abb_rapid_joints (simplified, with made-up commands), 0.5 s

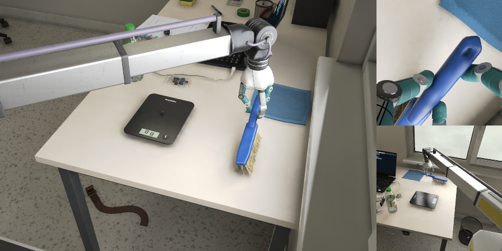R joints -40 261 249 -4 -87 41, 793 612 825, 8 -2 -100, 100 -1 8, 39, tips 0 -15 149, 29 17 146, -29 17 147. Torso joints 590. Camera 865 -307 1544, -22 72 -66, 95 30 1
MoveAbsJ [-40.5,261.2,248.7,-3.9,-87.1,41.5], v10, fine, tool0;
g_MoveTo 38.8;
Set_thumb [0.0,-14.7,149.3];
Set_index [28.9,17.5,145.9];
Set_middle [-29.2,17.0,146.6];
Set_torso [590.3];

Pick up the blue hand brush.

MoveAbsJ [-42.7,264.2,251.9,-6.8,-100.2,65.5], v150, fine, tool0;
g_MoveTo 23.6;
Set_thumb [0.0,5.9,139.0];
Set_index [22.9,2.2,142.1];
Set_middle [-23.2,1.8,142.2];
